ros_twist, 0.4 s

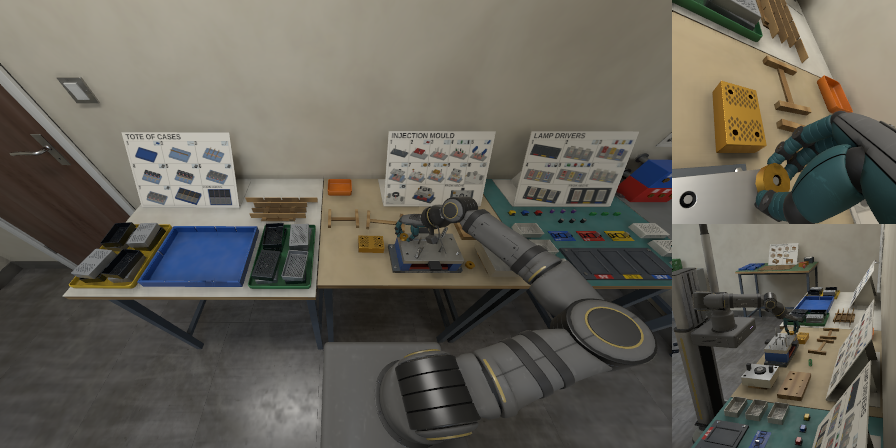R 488 -71 93, -1 -1 -100, 73 68 -2, 19, tips 13 25 104, 21 57 105, 5 56 105. Base. Head 0 48. Camera 19 158 675, 67 0 -74, 0 -100 0

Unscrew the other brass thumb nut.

twist: {linear: {x: 0.002, y: 0.001, z: 0.002}, angular: {x: 0.03, y: -0.01, z: 2.26}}
gripper: {position: 0.004}
thumb: {thumb_x: -0.002, thumb_y: -0.007, thumb_z: 0.005}
index: {index_x: 0.001, index_y: 0.007, index_z: 0.003}
middle: {middle_x: 0.002, middle_y: 0.005, middle_z: 0.003}
cmd_vel: {linear: {x: 0.000, y: 0.000}, angular: {z: 0.000}}
head: {pan: 0.00, tilt: 0.00}
